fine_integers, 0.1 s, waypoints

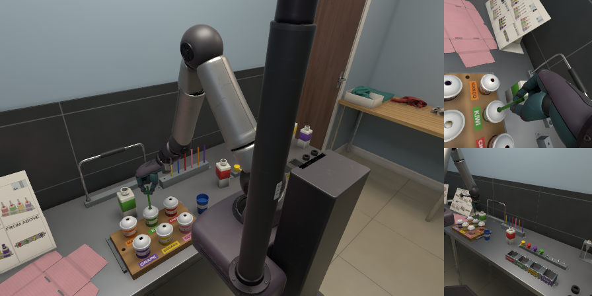R 452 146 194, 1 4 -100, 64 77 4, 0, tips 15 38 125, 16 56 126, 6 46 63, -10 43 56, -22 42 51. Base. Camera -253 426 828, 64 -57 -52, -64 -77 5
45233,14632,19419,-10707,-29526,-649,0,1506,3815,12457,1596,5572,12603,640,4557,6276,-1011,4261,5607,-2197,4188,5111,0,0,0

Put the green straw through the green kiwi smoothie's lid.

45164,14653,14569,-10768,-29703,-935,0,1612,4729,12136,1778,4523,12197,636,4472,6348,-964,4137,5699,-2121,4098,5104,-4,76,0
